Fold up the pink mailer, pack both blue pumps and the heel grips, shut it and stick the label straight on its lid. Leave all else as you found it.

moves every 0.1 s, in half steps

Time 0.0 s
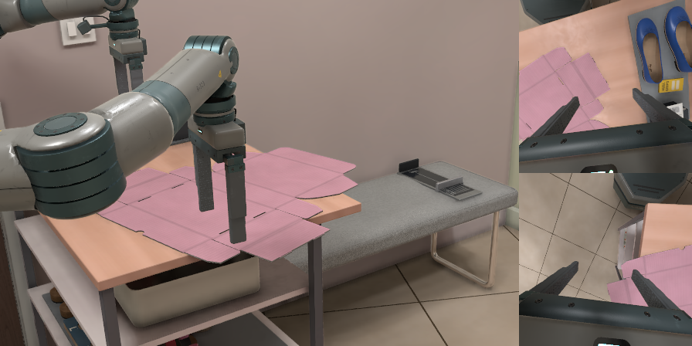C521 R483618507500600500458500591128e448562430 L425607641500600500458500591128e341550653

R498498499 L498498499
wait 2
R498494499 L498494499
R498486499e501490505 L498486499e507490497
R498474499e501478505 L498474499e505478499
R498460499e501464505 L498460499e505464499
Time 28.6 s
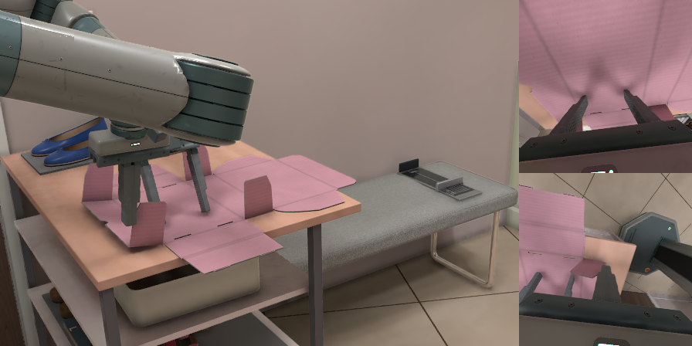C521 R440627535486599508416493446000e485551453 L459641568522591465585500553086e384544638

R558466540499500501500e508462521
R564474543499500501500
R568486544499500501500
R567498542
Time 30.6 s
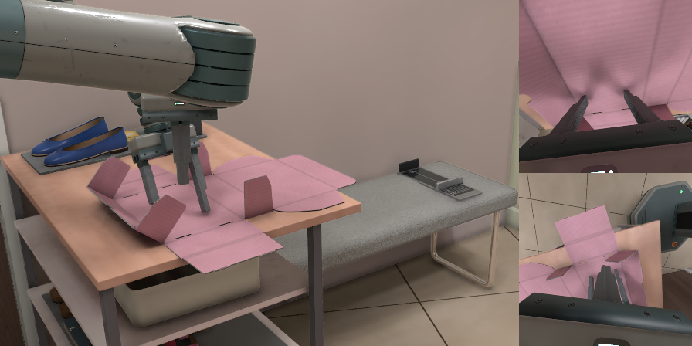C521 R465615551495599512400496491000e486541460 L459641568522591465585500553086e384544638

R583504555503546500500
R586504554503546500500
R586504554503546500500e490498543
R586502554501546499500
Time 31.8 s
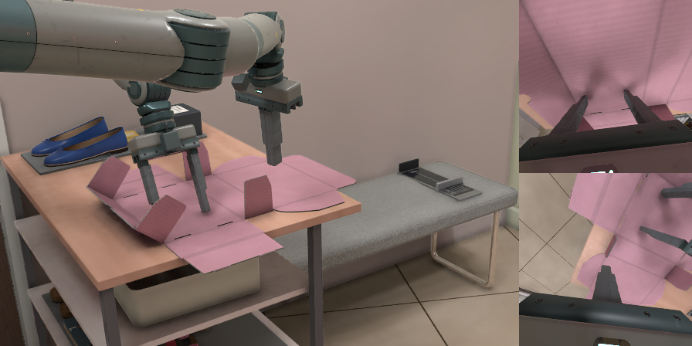C521 R506619578505599514427494568000e477542486 L459641568522591465585500553086e384544638

R523560510503544503500e475526534
R510566501503540503500
R504556496503532503500
R501542496501522501500
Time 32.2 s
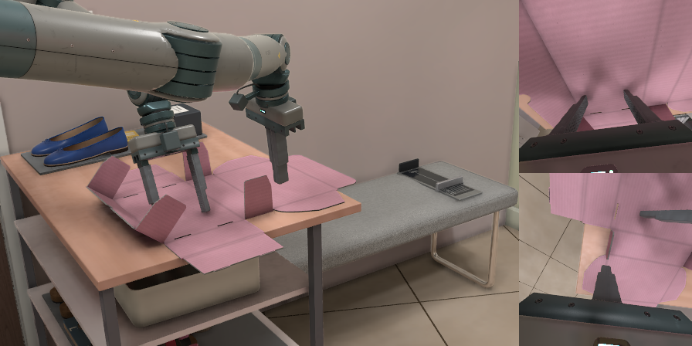C521 R508629578507599514444492582000e473547490 L459641568522591465585500553086e384544638

hold
R499510499
hold
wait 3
R503500497
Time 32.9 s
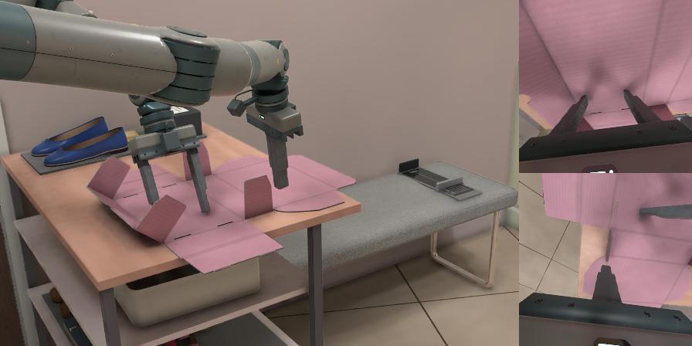C521 R508631578507599514446492584000e473549491 L459641568522591465585500553086e383544638

hold
hold
hold
R496500496
R490500491501502501500
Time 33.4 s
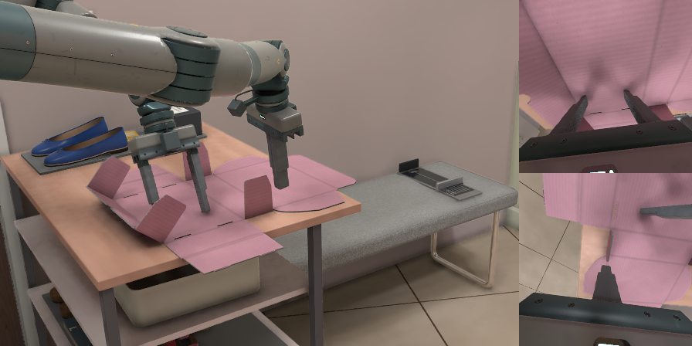C521 R508631578507599514446492584000e473549491 L459641568522591465585500553086e384544638

R484498485
R479494481503502500500
R474482478503500497500
R468470476504500496500
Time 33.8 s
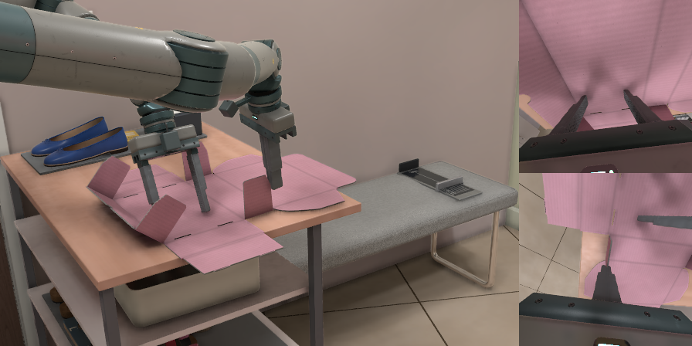C521 R505629575508598516447491584000e476549485 L459641568522591465585500553086e383544638

R459464473504500493500
R453466471504502493500e526486445
R446472467505500494500
R443480464504500496500
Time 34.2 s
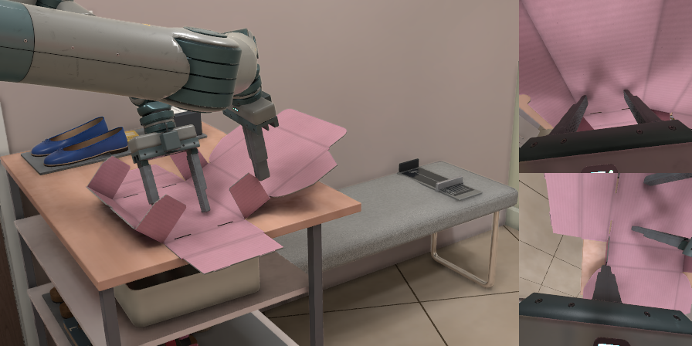C521 R498623571514597520447491584000e481547475 L459641568522591465585500553086e383544638

R442490463504500496500
R440498461501500496500
R442508463501500496500
R443516464501500496500
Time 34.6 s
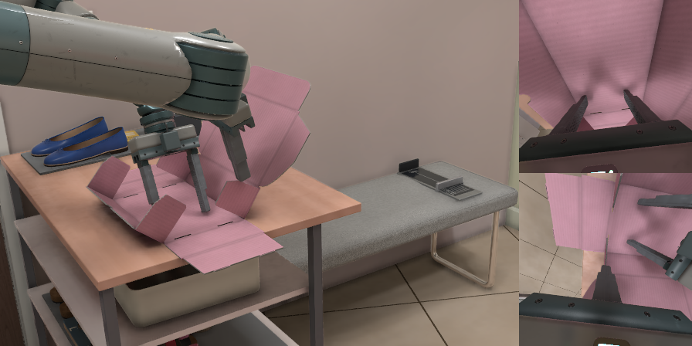C521 R489621566519596522447491584000e483547467 L459641568522591465585500553086e384544638

R448524465503502494500e502518472
R451528468504502496500e500518476
R464526475503500497500e499518480
R474522481501500499500e498516487 L499522499
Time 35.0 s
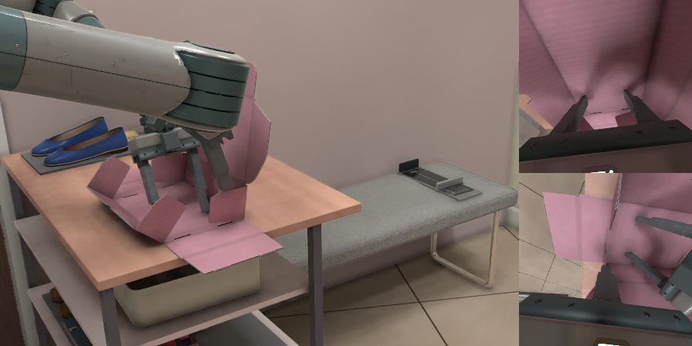C521 R481624561522594525447490584000e484550462 L459641568522591465585500553086e384544638

L500512497
L499498499503500500497
L493468505504500501500
L484438515507498501488
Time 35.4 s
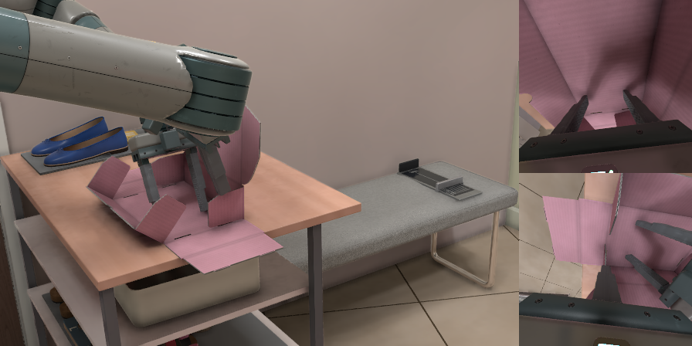C521 R480625560522594524447491584000e484551461 L459640568522592466584500553072e384543639

L463416537511498500500e465436533
L439416558517498502489e448432539
L424424574520498505500e439430539
L418428580521498506489
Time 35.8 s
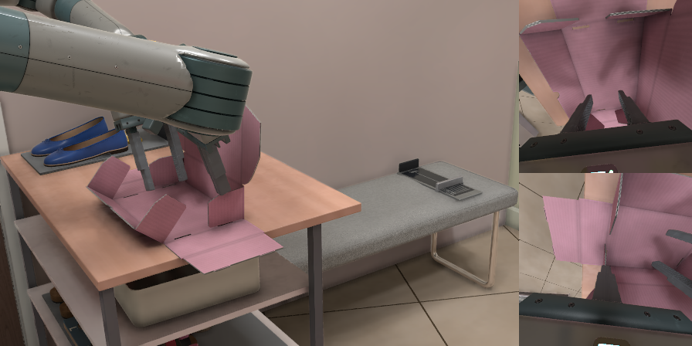C521 R480625560522594524447491584000e484550461 L449626578521595475584495555050e376532645

L416432580521498506500
L411436579523498508484
L398452569524498509500
L388468560526498513488
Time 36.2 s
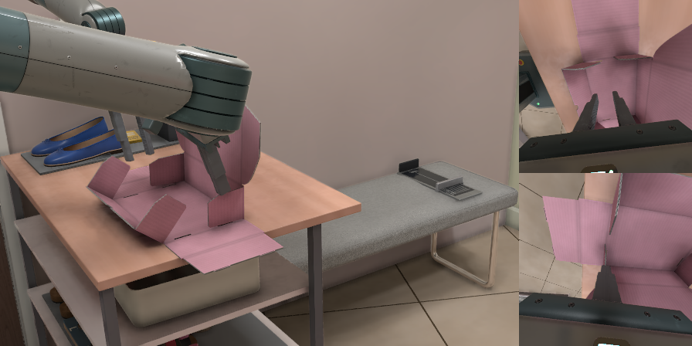C521 R480625560522594524447491584000e484551461 L434616591518598488583491555023e362523651

L385486549525500515500e443476515
L396498540522500515500e455484510
L426512527515500511500
L460522517
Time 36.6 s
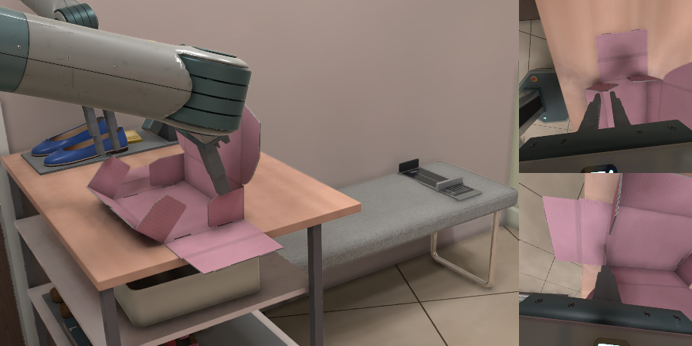C521 R480625560522594524447491584000e484551461 L418616598512599499584490554022e352520653

hold
L496510502
L499502499501500501500
hold
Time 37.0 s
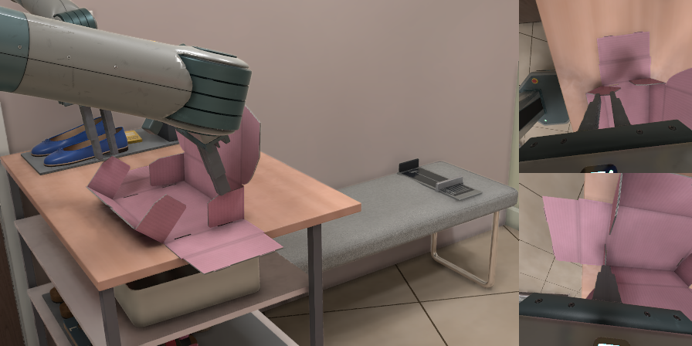C521 R480625560522594524447491584000e484551461 L417618599511599500584491554022e351521653

hold
R497506497 L506504500
R497508497499500501500 L513508504500500503500
R497510497 L525512512
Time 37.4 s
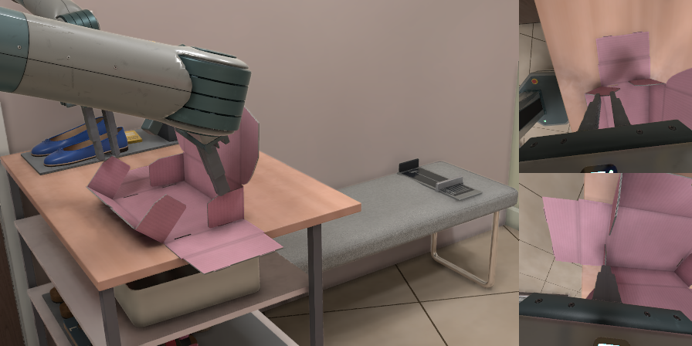C521 R480625560522595524447491584000e483551461 L418619600510599500584491554022e352521653

L536512520
L546512526499502501500
L552514529497502503500
L552522529496500507500
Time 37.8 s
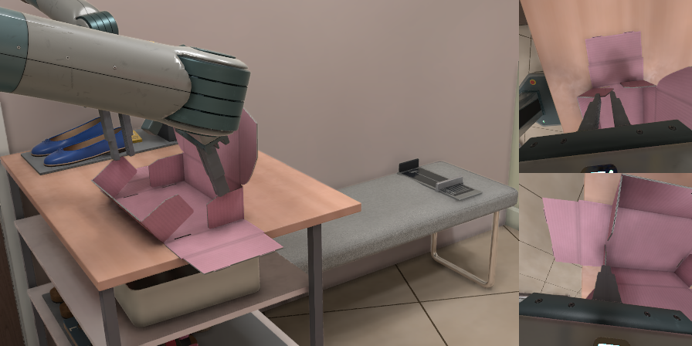C521 R480626560522595524447491584000e483551462 L426621604508600499584494553022e357522652

L551526528495500509500e546504488
L546530526495500509500
L542534525496500507500
L532532518
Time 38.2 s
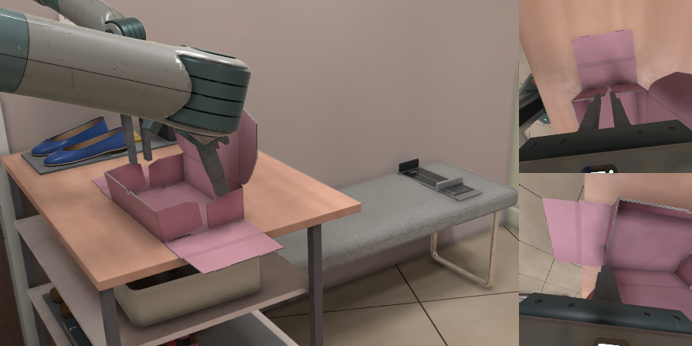C521 R480626560521595524447491584000e483551462 L434626609502600496585500553022e364523650

R500504500 L520528510499500501500
R496500496499500501500 L510518504
R487494491494500503511
R472486483490498507500
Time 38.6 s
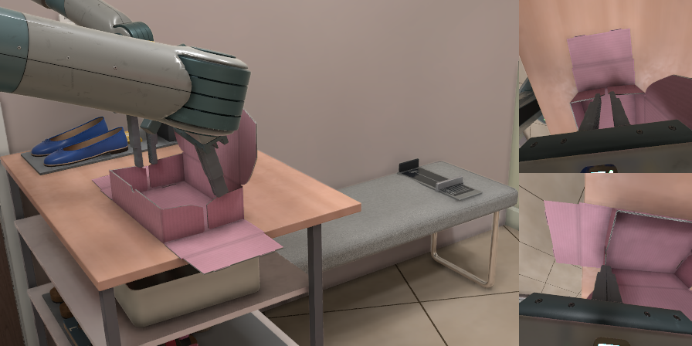C521 R478625559520595522447492584011e483551462 L435627610502600495584501554022e366524649

R461480478485498511530
R455484472481498512500
R456492471478500512506
R465498476482500511500
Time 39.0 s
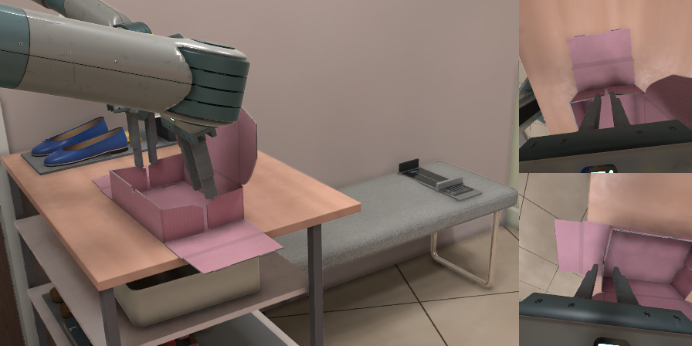C521 R471623555514598512447497585036e483549465 L435628610502600495584501554022e366524649

R478500483488500508500
hold
R494500495
hold
hold
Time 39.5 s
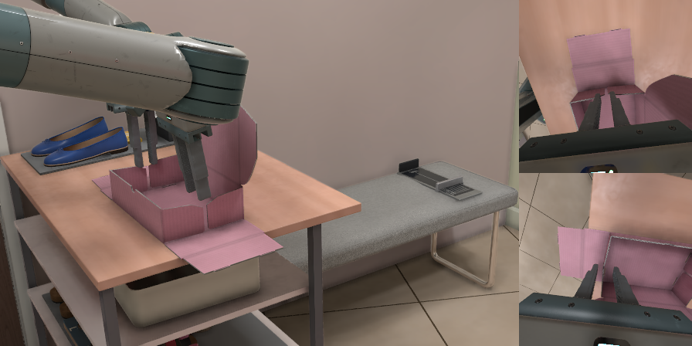C521 R469623554511599508447499585036e483548466 L435628610502600495584501554022e366524649

hold
R501510499
R503520500499500499495
R506542500
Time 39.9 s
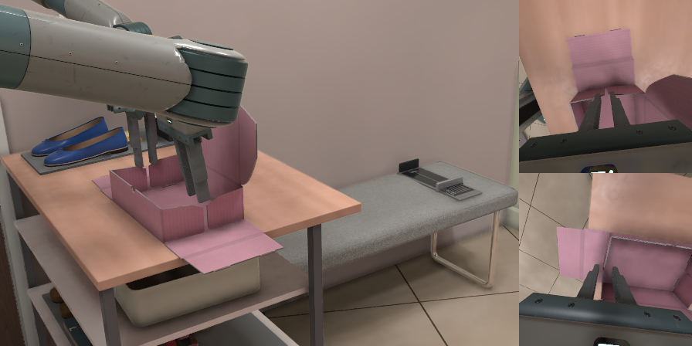C521 R469625554512599508447500585031e483549466 L435628610502600495584501554022e366524649

R509558502499500499496e489526506
R509572502e486534506
R510574504500500500497e485534508
R509566502
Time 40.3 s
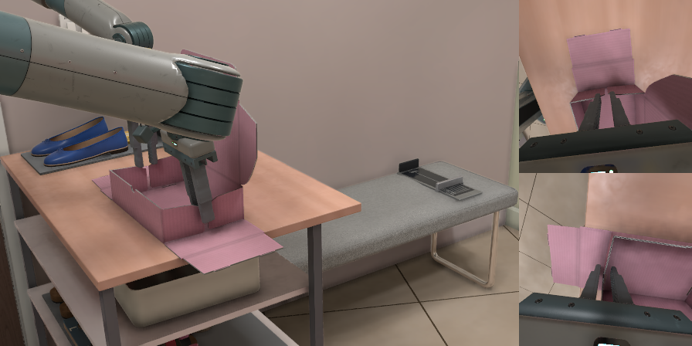C521 R471637554512599507447500585024e481554468 L435628610502600495584501554022e366524649

R506552503
R504538501
R503526500
hold
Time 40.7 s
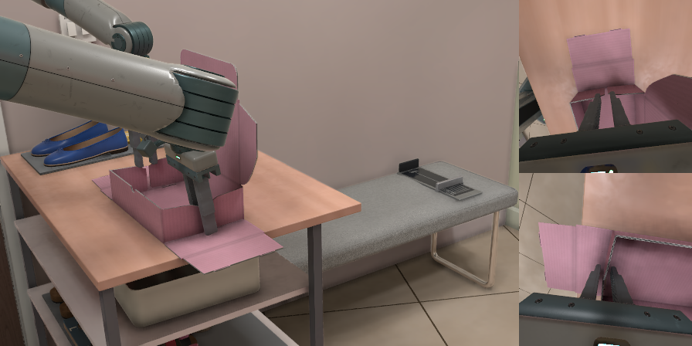C521 R471642555512599507447500585024e479558468 L435627610502600495584501554022e366524649

R501514499501500499476
hold
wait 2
L500504500
L500492500501502501500
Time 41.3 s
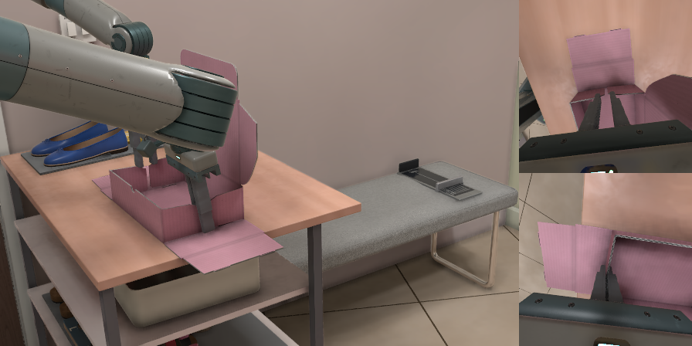C521 R471642555512599507447500585002e479558468 L435627610502600495584501554022e366524649

L495476509503504503496
L485456522506506503500
L468454547507506501500
L451470574509506502500
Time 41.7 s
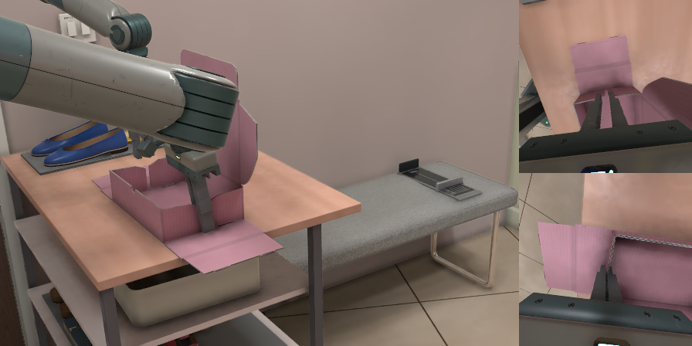C521 R471642555512599507447500585002e479558468 L433622613501600498586500551018e363521650

L437494595509506505500e431486518
L434510605507508507500
L436528602507508507496
L440550595507506504500
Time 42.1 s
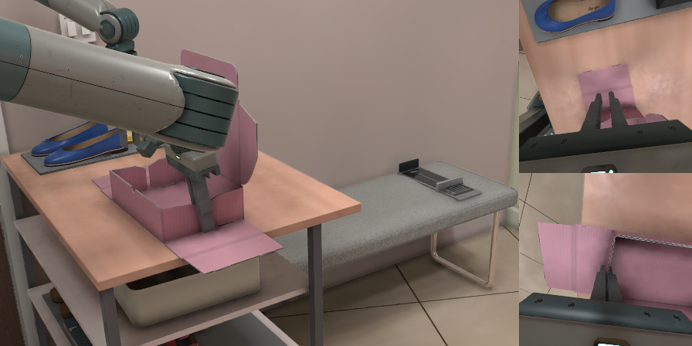C521 R471642555512599507447500585002e479558468 L423623630498600502588501548014e351520653

L445568583507506504497
L454572574
L463562558506504503500e486522501
L475546542e494514500
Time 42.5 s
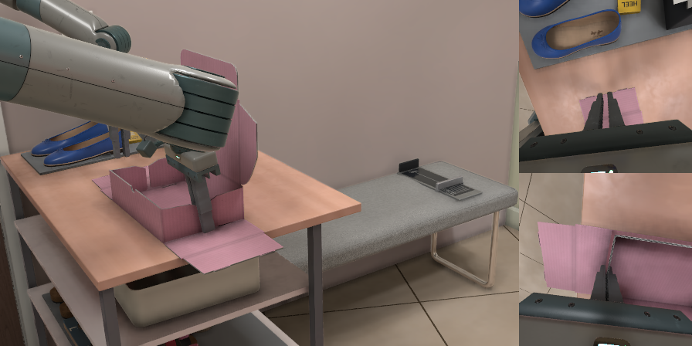C521 R471642555512599508447500585002e479558468 L414634643496600505589501545011e345525654

L484528523
hold
L497502503500500500503
L500498500
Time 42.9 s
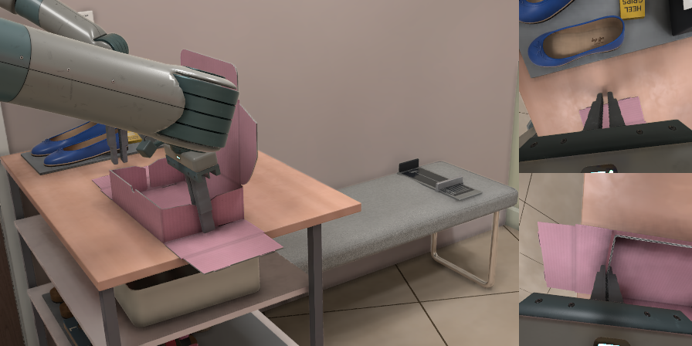C521 R471642555512599508447500585002e479558468 L412638647496600506590501544014e344525654

L501498499500500500496
L501498499
hold
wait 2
L501506496
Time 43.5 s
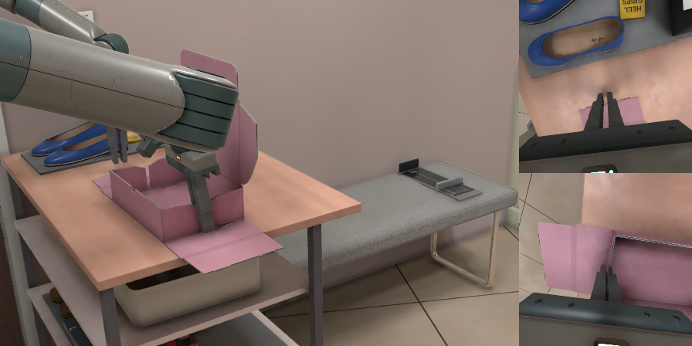C521 R471642555512599508447500585002e479558468 L412638647496600506590501544010e344525654

L504514493
L507524490
L509526490
L509520487
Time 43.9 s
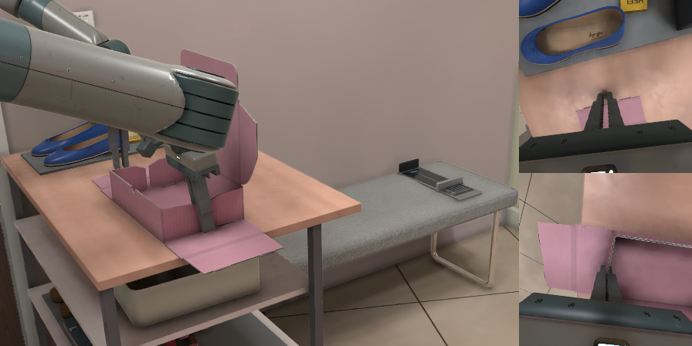C521 R471642555512599508447500585002e479558468 L413642645496600506590501544010e346527654

L509510487
L508504486
L508500486501502499500
L505494488507502490500
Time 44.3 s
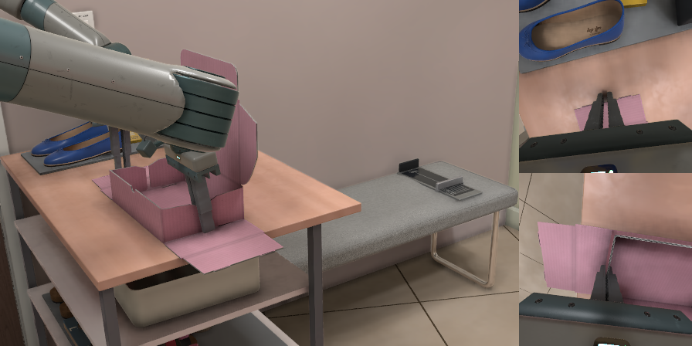C521 R471642555512599508447500585002e479558468 L414643644496600507590500544010e348528653

L505488488512502478500
L505482488517498470500
L505476488516492465500
L505474486509480473500
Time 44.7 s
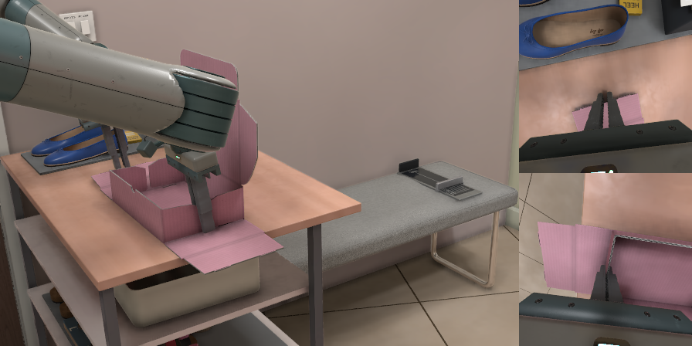C521 R472642555512599508446500584002e479558468 L414641644511598517587482546010e340528654

L506472484501470482500
L509460481495472490500e490484502
L513444477494480495500
L518424468491486495500
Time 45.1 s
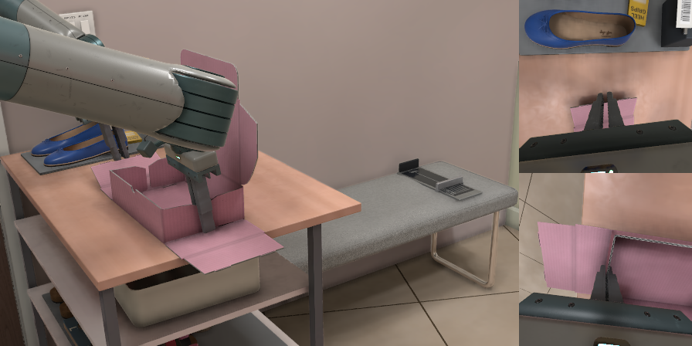C521 R472642555512599507447500585002e479558468 L415634642514597519578477558009e337526654

L522414461490488493500
L528408452486482492500
L533410446483478492503
L539420440477470492503
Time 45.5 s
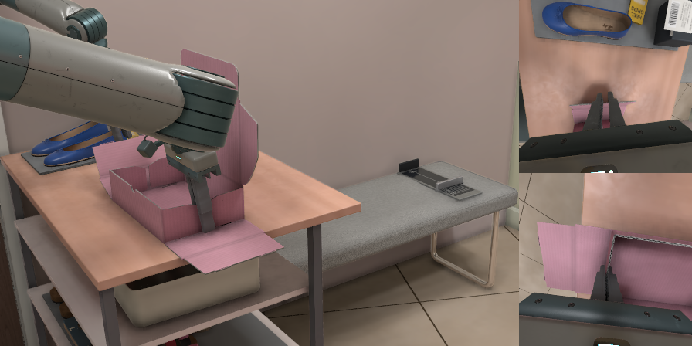C521 R472642555512599508447500585002e479558468 L420619634516598513570479568013e335522655

L541434435473466491500
R501516496499500499500 L544456432471464493500e528490499
L547474432471462493509e534494499
L549492431470462494500
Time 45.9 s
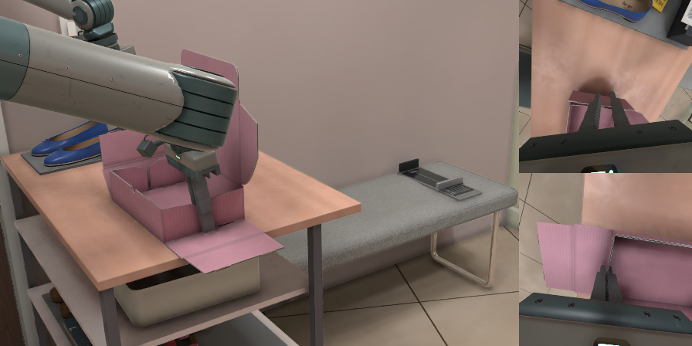C521 R472642555512599508447500585002e479558468 L427612623519598501553489584022e339520655

L548504436469462496509
L548514436470464497500
L544522437470464497513
L536534446470464500500
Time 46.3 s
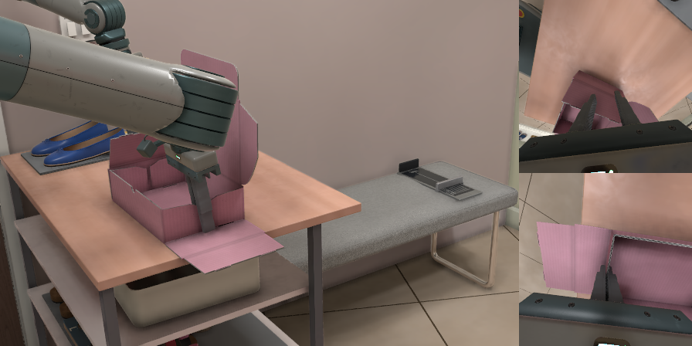C521 R472642555512599508447500584002e479558468 L435614613522597488534504594044e346522654

L525544461470464500515
L517554478469464501500
L508558488472468501519e500532497
L507556493490478502500
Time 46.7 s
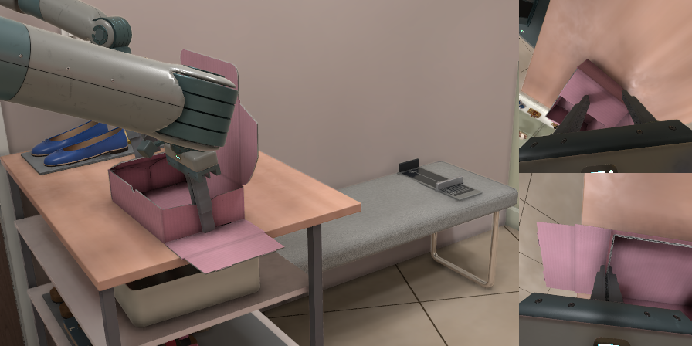C521 R472642555512599508446500584002e479558468 L437623609525594475514522596078e347528653

L508546488511490500496
L509534490532498497500
L505524494542500495496
L501516496546502491500
